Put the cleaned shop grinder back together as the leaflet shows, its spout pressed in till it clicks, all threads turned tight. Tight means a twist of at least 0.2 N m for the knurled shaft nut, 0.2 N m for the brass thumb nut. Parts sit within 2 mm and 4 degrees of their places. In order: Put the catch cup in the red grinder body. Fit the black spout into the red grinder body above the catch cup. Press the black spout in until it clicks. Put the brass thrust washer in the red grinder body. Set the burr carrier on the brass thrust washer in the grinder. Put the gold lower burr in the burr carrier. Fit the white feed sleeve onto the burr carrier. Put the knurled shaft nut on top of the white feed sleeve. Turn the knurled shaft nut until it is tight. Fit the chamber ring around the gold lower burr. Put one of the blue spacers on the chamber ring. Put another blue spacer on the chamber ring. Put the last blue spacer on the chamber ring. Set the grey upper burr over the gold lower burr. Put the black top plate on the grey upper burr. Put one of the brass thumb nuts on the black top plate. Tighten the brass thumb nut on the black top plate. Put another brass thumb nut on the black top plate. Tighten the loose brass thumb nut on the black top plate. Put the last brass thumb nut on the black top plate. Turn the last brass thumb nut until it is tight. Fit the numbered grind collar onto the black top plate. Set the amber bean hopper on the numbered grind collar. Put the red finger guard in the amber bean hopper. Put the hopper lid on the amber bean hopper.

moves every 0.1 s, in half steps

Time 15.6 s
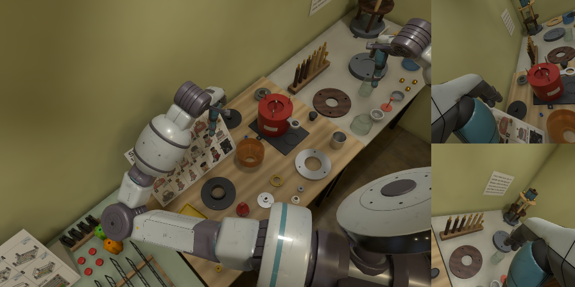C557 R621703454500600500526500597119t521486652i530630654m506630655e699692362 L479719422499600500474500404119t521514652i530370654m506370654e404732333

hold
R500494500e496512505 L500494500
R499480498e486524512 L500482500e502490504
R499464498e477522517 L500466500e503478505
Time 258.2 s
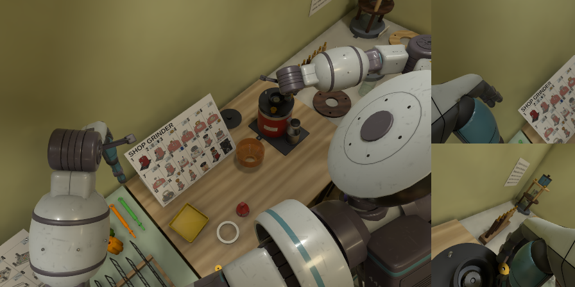C557 R554749468500600504552496585019t519541652i533580654m508581653e653691449 L411674357500600499545500411119t521514652i530370654m506370654e411687242

R503500501500494500500m500501500e506478499
R502502499500488500500m500499500e512476498
R502502499499466498500t500501499m500498500
R502502499499444498500i500499500m500498500e558480480
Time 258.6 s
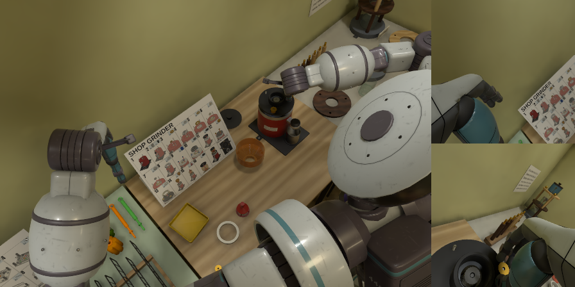C557 R554749468501600504535496594020t519541652i533581653m508581653e657687449 L411675357500600499545500411119t521514652i530370654m506370654e411687242

R503500501499432498500i500498500
R503500501499430498500t499500500i500497500
R502500499500430500500i500497500
R502500499500434500500t502495501i500503501m501502501
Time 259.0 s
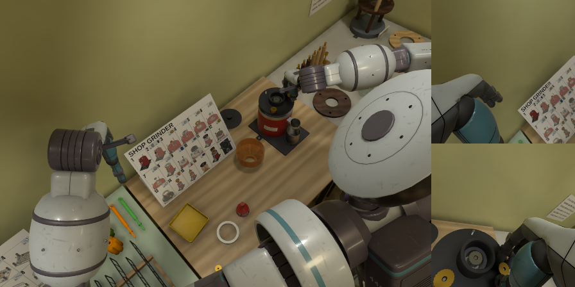C557 R554749468501600504490496599019t519540652i533579653m508580653e671684442 L411674357500600500545500411119t521514652i530370654m506370654e411687242

R503500501500458500500t502495502
R501500502501484502500t503510498i499496499m500495499
Rt503526491i498487496m499487495
Rt505537484i498481494m499482492
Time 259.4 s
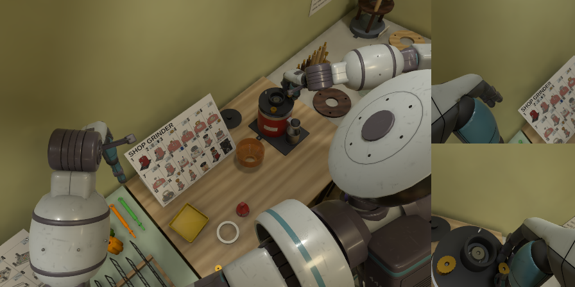C557 R554749468501600504472496596016t521541652i533578653m509578653e677684439 L411674357500600500545500411119t521514652i530370654m506370654e411687242

R500500500500498500500m499485493
Rt505534486m499484494
R499500503
R499500503500502500500m499484493
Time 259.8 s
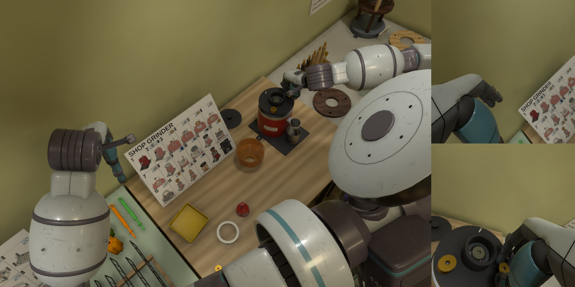C557 R554749467501600504470496595013t521543652i534576653m508578653e678684439 L411674357499600500545500411119t521514652i530370654m506370654e411687242

R499500503500504500500
R499500503500504500500
R499500503500506500500
R499500503501510502500
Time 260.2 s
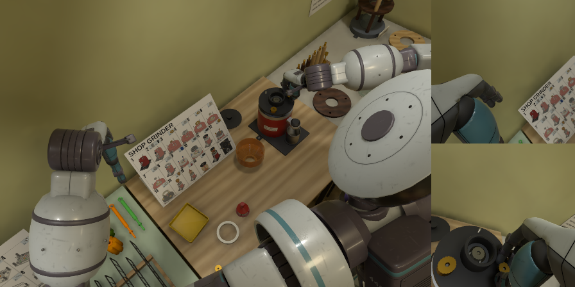C557 R554749467501600504474496596013t521543652i534575653m508578653e677684439 L411674357499600500545500411119t521514652i530370654m506370654e411687242

R499500503501516502500
R499500503500524500500
R499500503500528500500
R502500504500528500500
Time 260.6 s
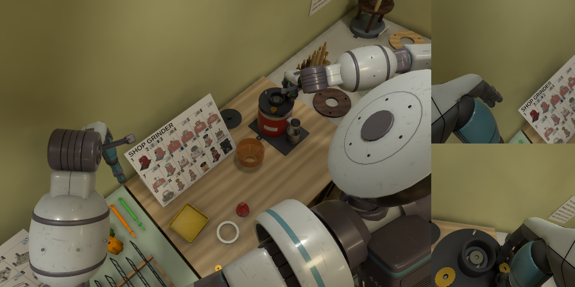C557 R554749467500600504490496599013t520543652i534575653m508579653e673685441 L411674357499600499545500411119t521514652i530370654m506370654e411687242

R502500504500528500500
R502500504501528502500
R504500503501528502500e471500513
R504500503500528500500
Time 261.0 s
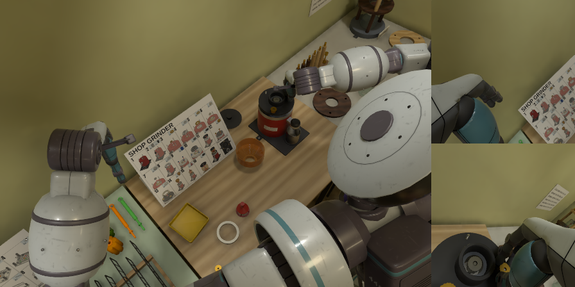C557 R553749468500600504509496599012t520544651i534573653m508580654e667686444 L411674357500600499545500411119t521514652i530370654m506370654e411687242

R505500502500528500500t507532486i497489496m500481492
R505500502500528500500
R505500502500528500500
R505500502500528500500
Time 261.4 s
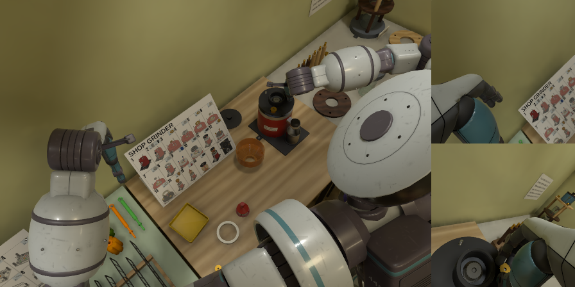C557 R553749468500600504528496596013t517544651i533573653m510581654e661688447 L411674357500600499545500411119t521514652i530370654m506370654e411687242

R507500501500530500500t511532486m498479491e473506510
R507500501500530500500
R505500502500528500500e472488511
R504500500500526500500e470474512
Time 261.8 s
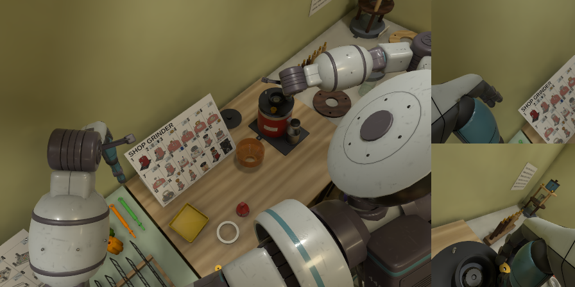C557 R553749468500600505546496589012t516544651i533573653m510579654e655688449 L411674357500600499545500411119t521514652i530370654m506370654e411687242

R504500500500518500500t513533485m498481491
hold
Rt515532486
R507500501499504498500
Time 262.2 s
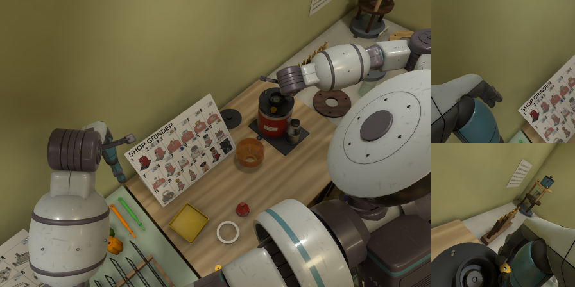C557 R553749468500600505550496587011t515544651i533573653m509579654e653686450 L411674357500600499545500411119t521514652i530370654m506370654e411687242

Rt516532486i497489496
Rt513525491i498491497m499485494
Rt505509498i499497499m500495498e498488501
R507500501500502500500t500499500i500501500m500501500
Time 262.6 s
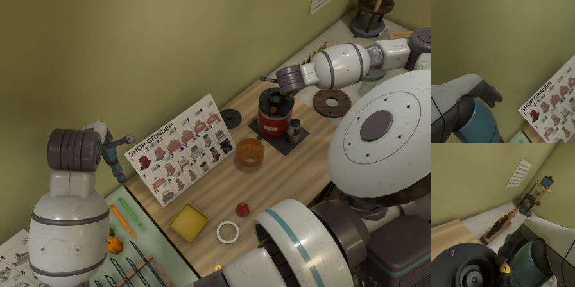C557 R553749468500600504550496587012t515544651i534573653m509579654e653685450 L411674357500600499545500411119t521514652i530370654m506370654e411687242

Re498480501
Ri500502500m500501500
R504500500500500500500t501500500m500501500e500486500
Rt501498500i499503500m500503500
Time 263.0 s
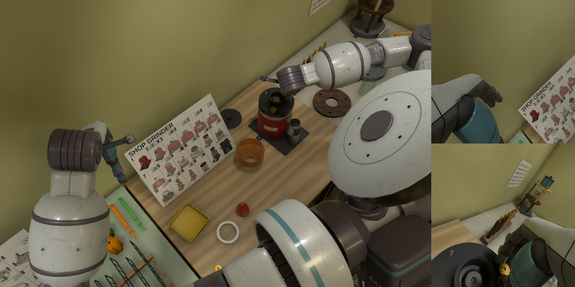C557 R554749468500600505550496587017t515541651i534576653m509581654e653681450 L411674357500600499545500411119t521514652i530370654m506370654e411687242

R504500500500496500500i499503500
R504500498499488498500t501498499i499503500m500501500
R504500498499466498500m500499500
R502500499499446498500m500498500
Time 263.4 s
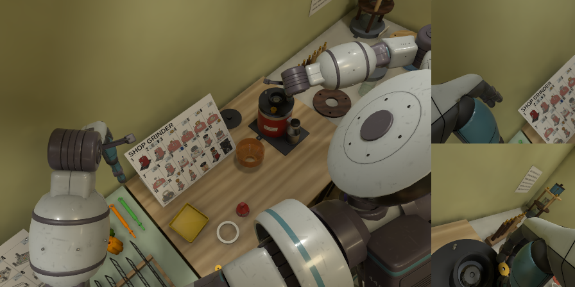C557 R554749468501600504533496594021t516539651i533579653m509583654e657680449 L411674358500600499545500411119t521514652i530370654m506370654e411687242

R502500499501436497500m500498500
R502500499501432497500t500501501i500499500
R502500499499430498500t500500501
R502500499498436501500t505495503i500503502m500500501
